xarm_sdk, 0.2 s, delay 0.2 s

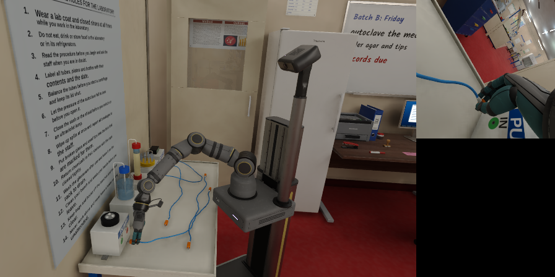R 608 41 57, 21 -4 -98, 42 90 6, 7, tips 12 29 105, 20 47 106, 5 50 106. Base. Camera 804 912 813, -47 -82 -34, -87 48 5
arm.set_servo_cartesian([608.3, 40.5, 57.3, 176.8, 11.8, 154.2])
arm.set_gripper_position(78)
arm.move_thumb(12.3, 28.6, 105.0)
arm.move_index(20.4, 47.0, 105.7)
arm.move_middle(4.9, 50.0, 106.0)
base.move(0.0, 0.0, 0.0)

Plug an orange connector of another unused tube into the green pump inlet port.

arm.set_servo_cartesian([620.3, 34.8, 57.2, 176.8, 11.8, 149.8])
arm.set_gripper_position(0)
arm.move_thumb(14.3, 45.0, 99.7)
arm.move_index(18.5, 38.9, 102.7)
arm.move_middle(4.5, 42.1, 102.7)
base.move(0.0, -0.3, 0.0)
